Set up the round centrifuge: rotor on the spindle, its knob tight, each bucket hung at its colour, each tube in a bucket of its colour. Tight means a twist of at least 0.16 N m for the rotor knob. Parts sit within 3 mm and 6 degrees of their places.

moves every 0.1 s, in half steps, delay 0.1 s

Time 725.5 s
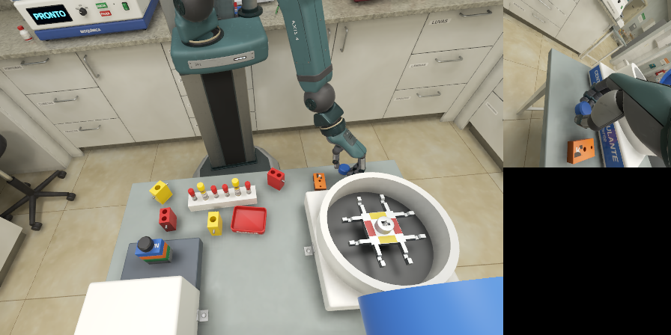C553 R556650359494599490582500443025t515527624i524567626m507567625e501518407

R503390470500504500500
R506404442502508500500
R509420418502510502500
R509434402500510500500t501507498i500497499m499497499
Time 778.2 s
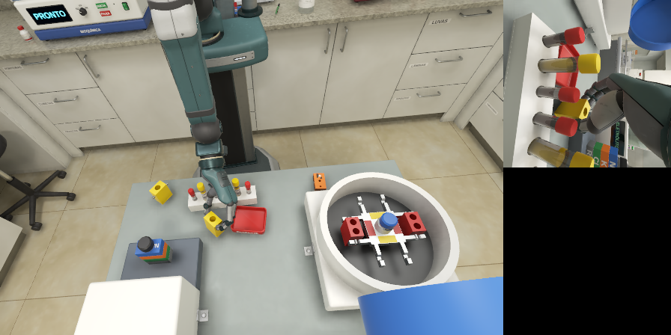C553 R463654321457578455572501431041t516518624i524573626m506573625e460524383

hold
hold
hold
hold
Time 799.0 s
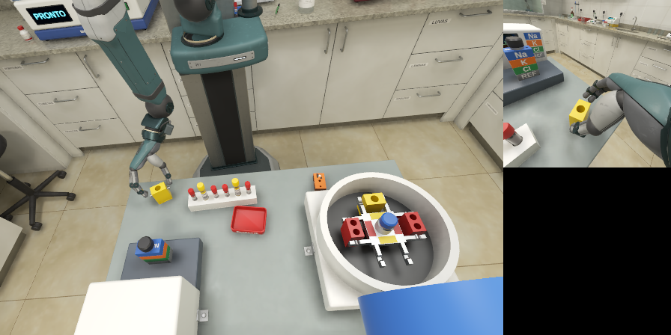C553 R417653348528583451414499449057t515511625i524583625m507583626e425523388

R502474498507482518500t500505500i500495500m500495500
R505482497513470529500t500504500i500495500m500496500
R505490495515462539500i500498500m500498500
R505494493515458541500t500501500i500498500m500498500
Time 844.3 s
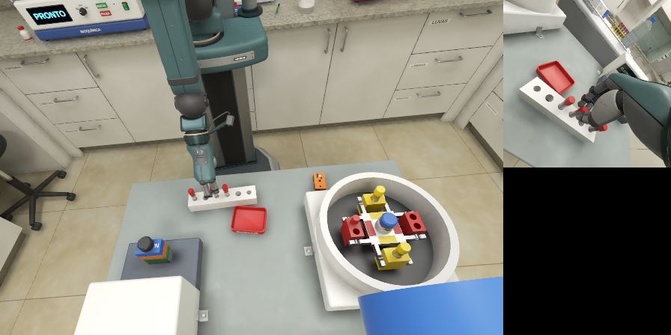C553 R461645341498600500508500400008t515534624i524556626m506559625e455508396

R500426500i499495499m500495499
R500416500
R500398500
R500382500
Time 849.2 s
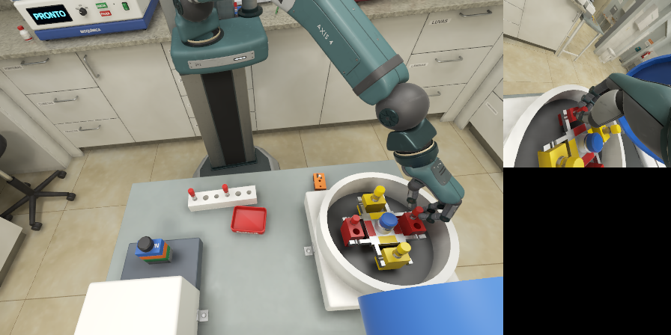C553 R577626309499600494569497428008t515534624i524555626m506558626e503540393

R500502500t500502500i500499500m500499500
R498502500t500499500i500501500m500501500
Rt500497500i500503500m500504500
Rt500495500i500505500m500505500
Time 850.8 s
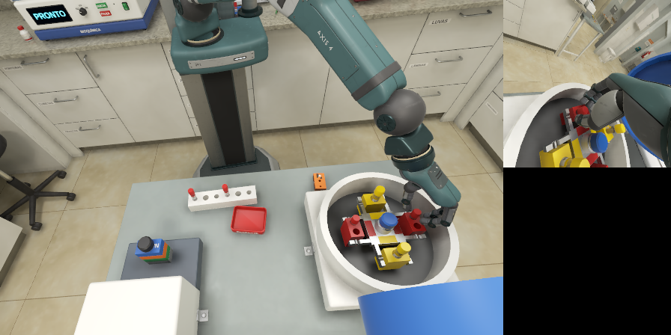C553 R577628309499600494569497428023t515528624i523566626m507566626e504541392

R489470502t500499500i500501500m500501500
R472442507500502500500
R443426514500504502500
R417422520500506502500
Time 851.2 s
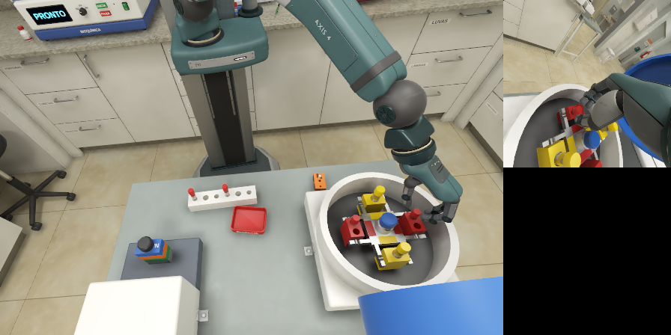C553 R573620310499600494568496427025t515527624i523567626m507567626e499530395

R402422523500506502500
R394428524499508504500
R388444527501510504500
R381466527501510504500
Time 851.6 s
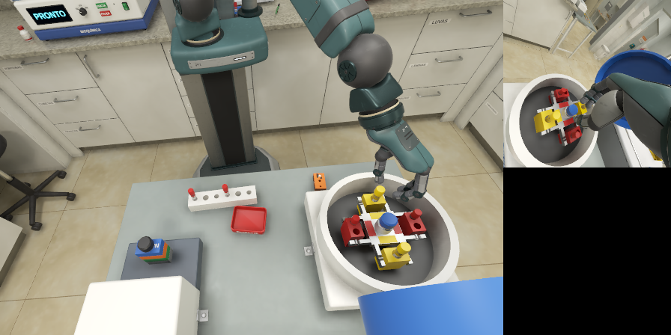C553 R552604315497600492564496423025t515527624i523567626m507567626e486510404

R377492527499512504500
R375516526499512504500
R377534527501514504500
R380544525501514504500
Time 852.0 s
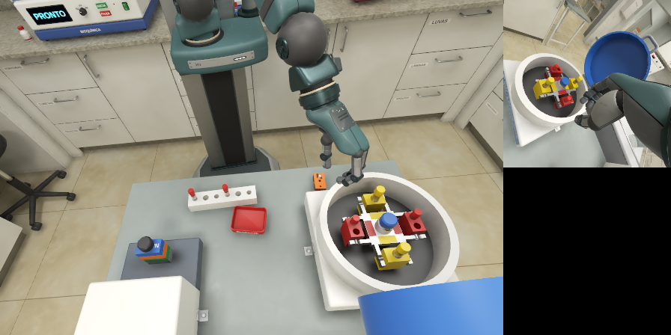C553 R526604321494600492557497418025t515527624i523567626m507567626e474500411

R380548523501514504500
R380550523501516504500
R382550525501516504500
R384550526499518504500
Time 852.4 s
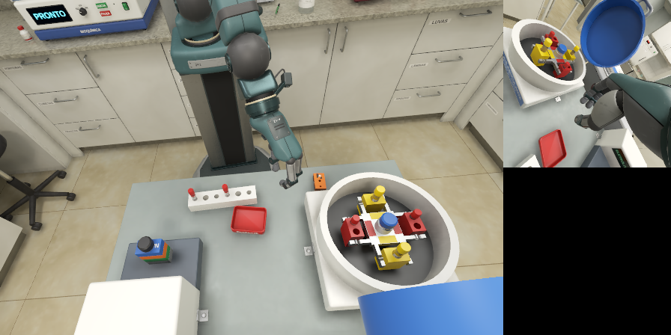C553 R501614327491599493547498412025t515527624i523567626m507567626e467498411

R388548523499518504500
R393546521501518504500
R403544519502518502500
R411540519500516502500
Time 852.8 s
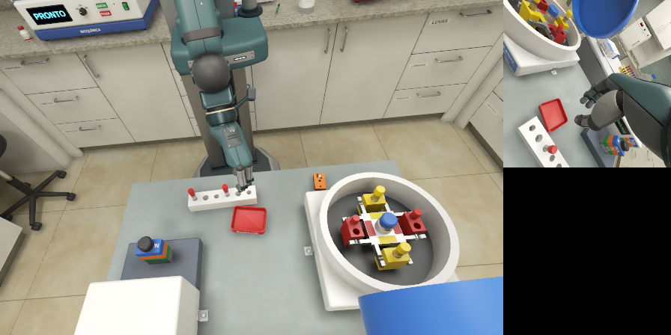C553 R478625333488599495535499406025t515527624i523567626m507567626e460499408

R416538517500516502500
R418540518502516502500
R418540516502518502500
R420538516500518502500
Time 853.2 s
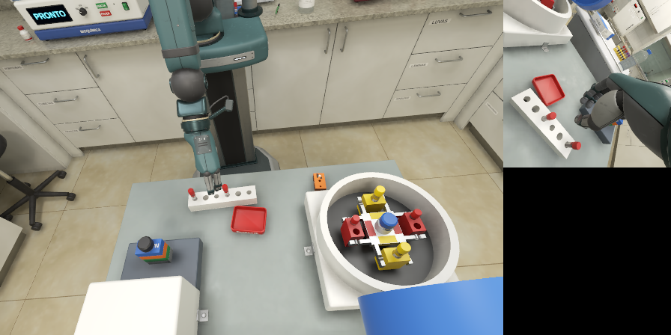C553 R460634337487599497523500403025t515527624i523567626m507567626e454502403

R428534516500516502500
R443528512500512502500
R464516508500508500500
R483506503500504500500
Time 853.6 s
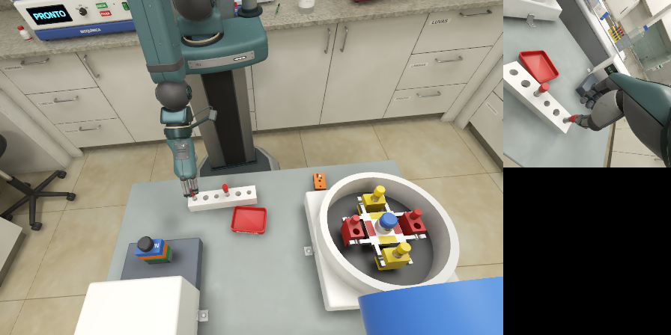C553 R447640340486599498512500401025t515527624i523567626m507567626e449505399

hold
hold
R498500500
hold
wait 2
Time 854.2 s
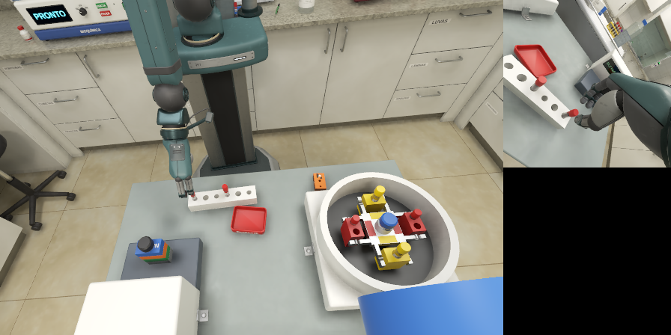C553 R446641340486599498511500401025t515527624i523567626m507567626e448505399

R498514500
R498526502i500498500m500499500
R498530500t501505499i500496499m500497499
R500528500t500505500i500494499m500494499
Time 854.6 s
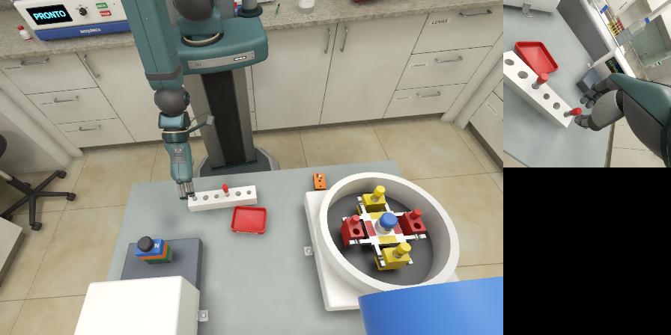C553 R445645340486599498511500401023t515528624i523565626m507566626e448509395

R500518502500500500500i500494500
Rt500503500m500495500
R500502500t500503500i500496500m500496500
Rt500504500i500494499m500496500
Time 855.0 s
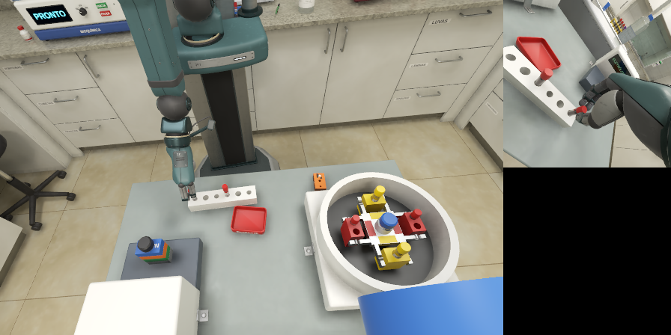C553 R445648340486599498511500401012t515532624i524559626m507559625e448510394

Rt500499500i500499499m500496500
Rm500495500
R500496500t500503499i500499500m499500500
R500472500t501509498i500497500m500500499
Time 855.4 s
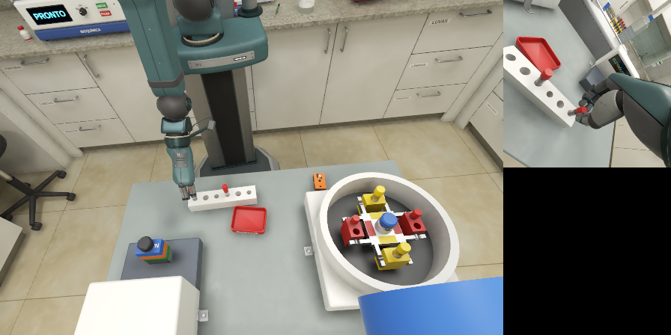C553 R445647340486599498511500401011t515531624i524558625m506556625e448510394

R502448500t500507499m500501499
R513434498500496500500m500499499
R530430491500492500500i499496499m500498499
R558428482500486500500t501504499
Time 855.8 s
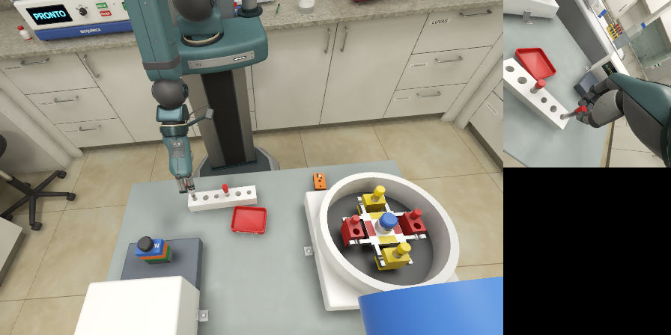C553 R448634339486599498514500401010t514533624i524558626m506558625e450501404

R581426478500480500500
R592426476500478500500
R596428475500478500500t501506498
R603432472500478498500i499496498
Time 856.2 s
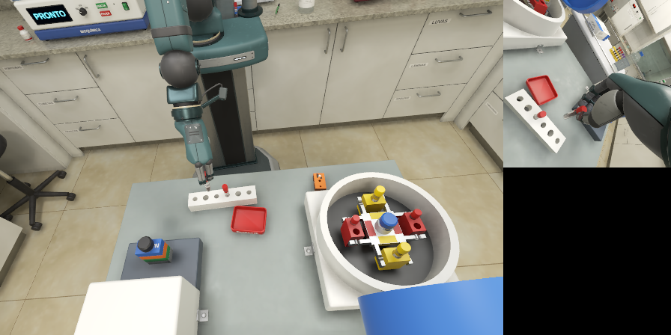C553 R467618334486599495530500404009t515533624i524558626m507558625e456495415

R607436472500478498500m500497499
R609444471500478500500
R613452472500478500500t502506499
R615460470500478498500
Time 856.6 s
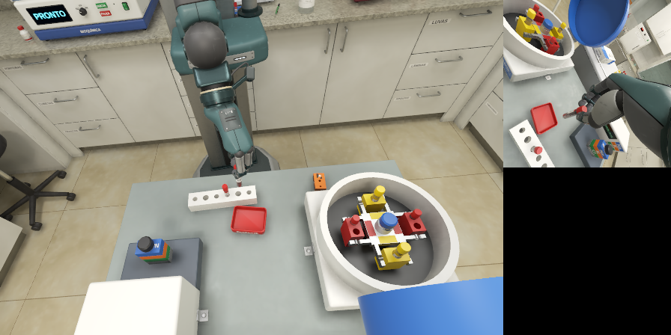C553 R489606327487599494545500411009t515533624i524558625m507557625e462494418

R619464471500480498500
R619466471500480498500
R617468470500482500500
R617470470498482500500
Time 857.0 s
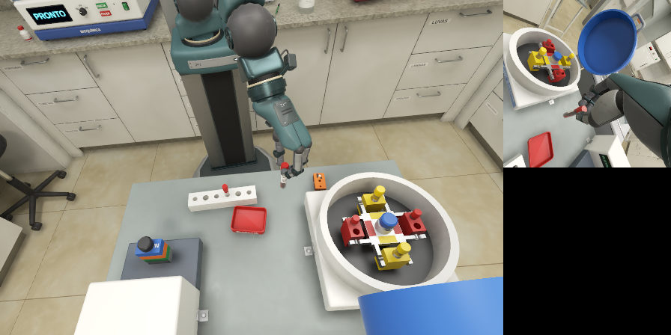C553 R515598320488599492558501418009t515533624i524558625m507557625e470498413

R617472470498484498500
R619478471500484498500
R615488472500486500500
R602502474498488500500
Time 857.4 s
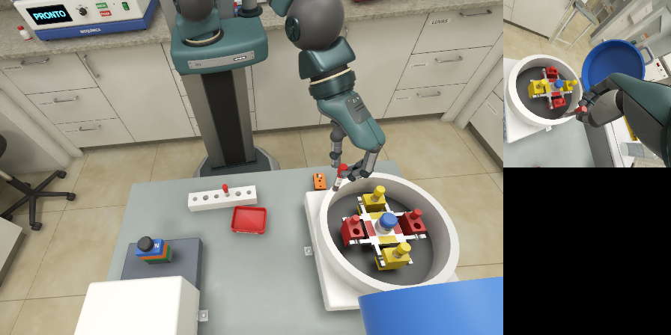C553 R540593313489599491567501426009t515533624i524558625m507557625e481506406

R589512477498490498500
R583520480498490498500
R579528480498492500500
R577534479500492500500
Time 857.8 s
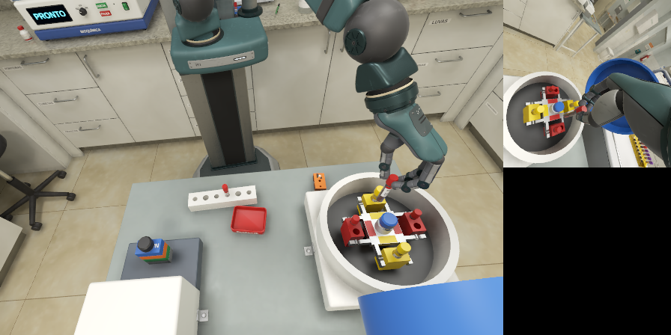C553 R558597308489599490573501431009t515533624i524558625m507557625e491518399

R577538481500492498500
R573540481498494498500
R568538482498494498500
R547538488
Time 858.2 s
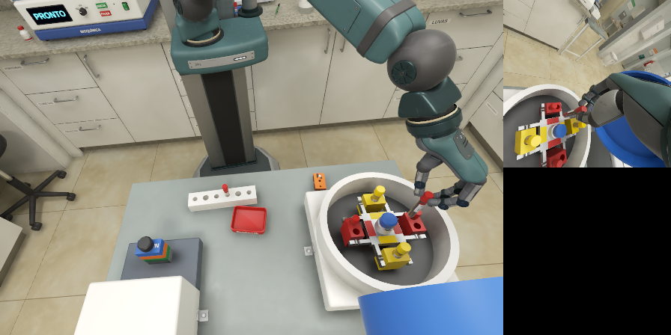C553 R574606304490599490576501435009t515533624i524558625m507557625e501535393

R523534494498498500500
R509522497
R504510501
R502504500
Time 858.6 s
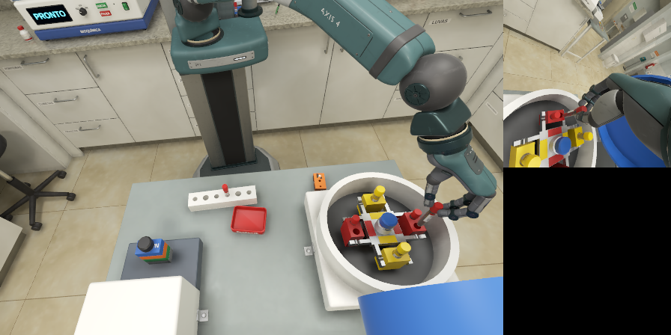C553 R577611303491599489577500436009t515533624i524558625m507557625e503541392

R502500500500500500500
R500500500
hold
Rt500506498i499495498m500499499
hold
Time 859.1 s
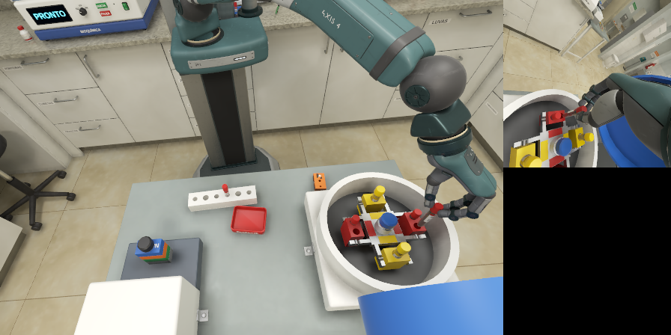C553 R578612303491599489577500436009t515533624i524558625m507557625e503541392

hold
R498508500505506497500
R498516500507512495500
R498526498
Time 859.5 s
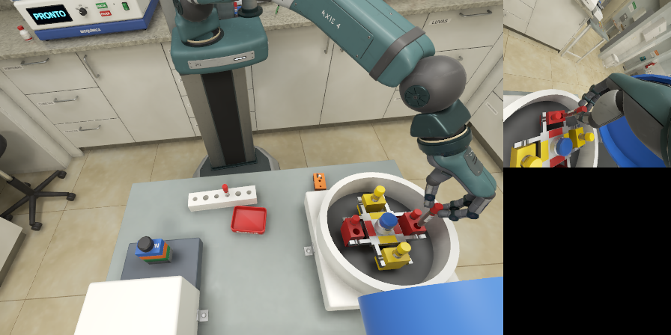C553 R577613303492599491575501433009t514533624i524557625m507557625e503542391

R498532498
R500538500
R500542500
R500544500t502506499i499496499
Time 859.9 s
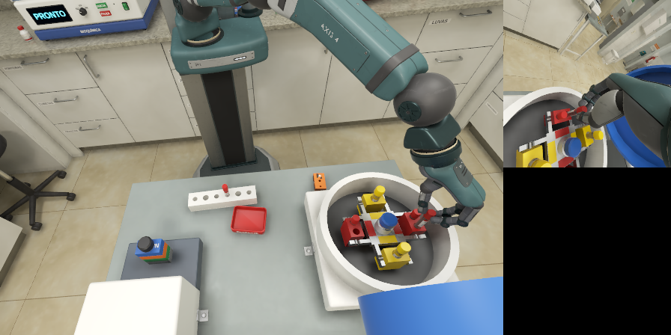C553 R577620303492599493573501432009t514533624i524557625m507557625e504546390

R500540500
R500526500
R500512502t502505499i499496499m500499500
R500504500t500502500i500499500
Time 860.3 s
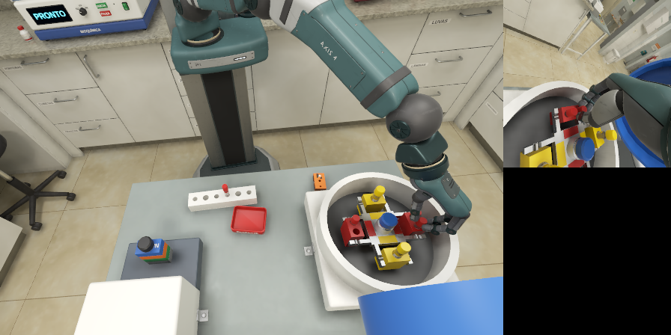C553 R577627303492599493573501432009t515533624i524558625m507557625e504549389

Rt500499500i500501500m500501500
Rt500497500i500503500m500503500
Rt500495500i500505500m500505500
Rt500494500i500507500m500507500
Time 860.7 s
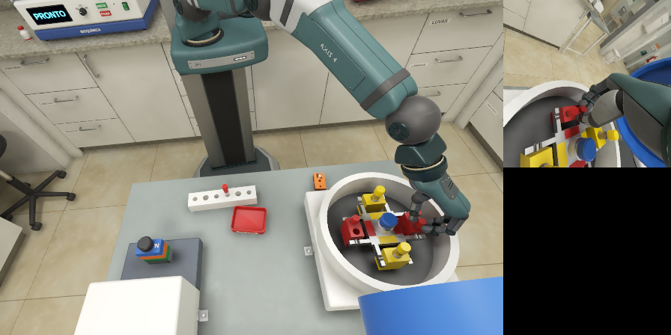C553 R577628303492599493573501432014t515531625i524560625m507559625e504549389

Rt500497500i500505500
hold
hold
hold
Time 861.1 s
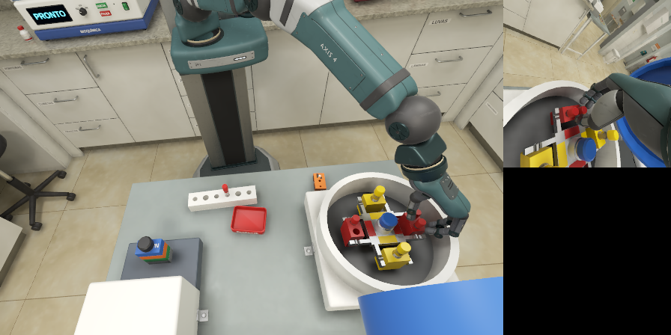C553 R577628303492599493573501432023t515527625i524565625m507565625e504549389

hold
hold
hold
hold
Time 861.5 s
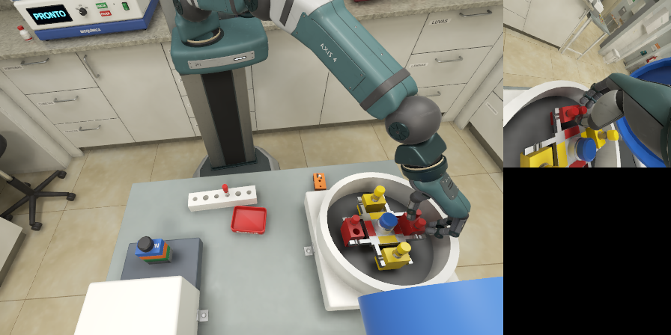C553 R577628303492599493573501432023t515527625i524566625m507566625e504549389

hold
R496496501i500501500
R487474506t501499500m500501501
R472448511
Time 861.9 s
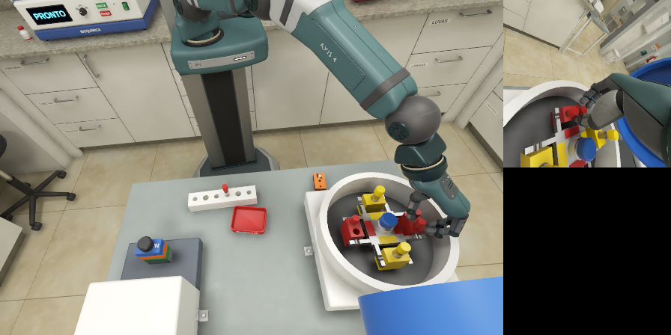C553 R577627303492599493573501432024t515527625i524566625m507566625e504546390

R439434522500502502500
R409434532497504504500
R393442540497504504500
R387454543497504504500
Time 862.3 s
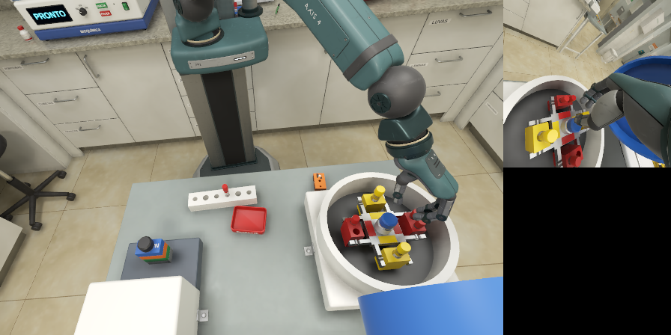C553 R562613309491599491572500431025t515526625i524566625m507567626e494522397

R383478542497504506500
R378500543497504506500
R380520544497506506500
R381534542497506506500
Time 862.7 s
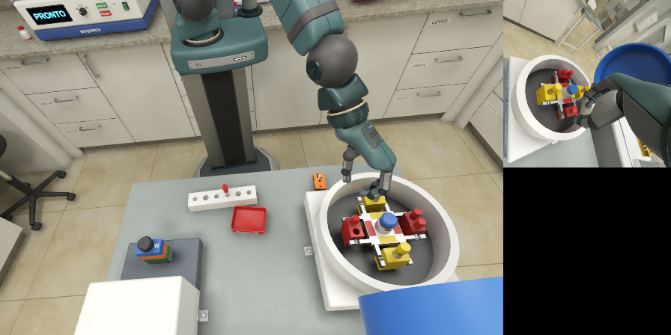C553 R537610318488599488570499428025t515526625i524566625m507567626e481506405

R381540540497506506500
R383542540497508506500
R385546540497510506500
R387548539497510506500
